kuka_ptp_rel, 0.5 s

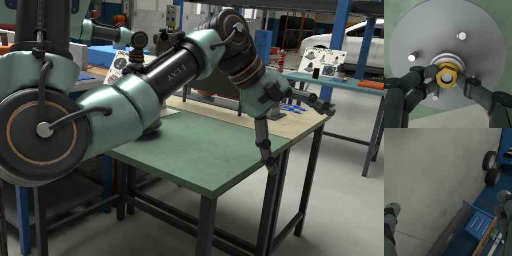R joints -16 31 138 7 -79 22, 460 -329 291, 69 -16 -71, 72 7 69, 126, tips 0 -75 145, 12 74 146, -12 74 147. L joints -5 56 85 56 -82 95, 394 554 142, 0 1 -100, 15 -99 -1, 20, tips 0 18 145, 12 -20 146, -12 -18 146. Torso joints 886. Base. Camera 26 -798 490, 40 86 -31, 91 -40 8

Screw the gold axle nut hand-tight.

R: PTP_REL {A1 0.11, A2 0.03, A3 -0.17, A4 0.09, A5 0.04, A6 -0.03}
L: PTP_REL {A1 0.68, A2 -0.52, A3 -0.46, A4 -0.27, A5 -0.65, A6 -57.70}
L: GRIP(5.0)
L: SET_thumb({thumb_x 0.0, thumb_y -8.4, thumb_z -6.1})
L: SET_index({index_x 0.0, index_y 8.0, index_z -3.9})
L: SET_middle({middle_x 0.0, middle_y 7.9, middle_z -4.0})
